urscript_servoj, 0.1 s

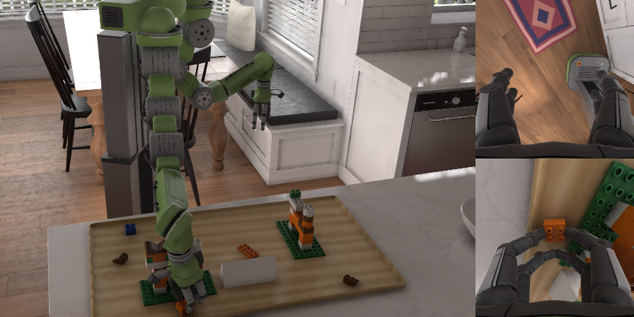R joints 68 40 24 26 150 115 -62, 323 -708 32, 11 12 -99, -71 70 0, 25, tips 18 -20 146, 18 21 146, -18 5 140, -18 -5 140. L joints 40 -38 69 83 64 -152 113, 316 396 73, 0 0 -100, 0 -100 0, 126, tips 18 74 147, 18 -74 147, -18 -74 147, -18 74 147. Torso joints 817. Base. Camera 625 -1721 982, -17 87 -46, 98 20 3
servoj([1.1943, 0.6909, 0.4248, 0.4571, 2.6257, 2.0071, -1.0739]) # right
rq_move(205) # right
set_thumb([0.018, -0.020, 0.146]) # right
set_index([0.018, 0.021, 0.146]) # right
set_middle([-0.018, 0.005, 0.140]) # right
set_ring([-0.018, -0.005, 0.140]) # right
servoj([0.7041, -0.6585, 1.2091, 1.4459, 1.1119, -2.6570, 1.9783]) # left
rq_move(0) # left
set_thumb([0.018, 0.074, 0.147]) # left
set_index([0.018, -0.074, 0.147]) # left
set_middle([-0.018, -0.074, 0.147]) # left
set_ring([-0.018, 0.074, 0.147]) # left
set_torso([0.817])
set_base([0.000, 0.000, 0.0000])

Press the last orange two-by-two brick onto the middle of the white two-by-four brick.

rq_move(235) # right
set_thumb([0.018, 0.015, 0.126]) # right
set_index([0.018, -0.027, 0.115]) # right
set_middle([-0.018, -0.024, 0.121]) # right
set_ring([-0.018, 0.024, 0.120]) # right
set_base([0.000, 0.000, 0.0001])
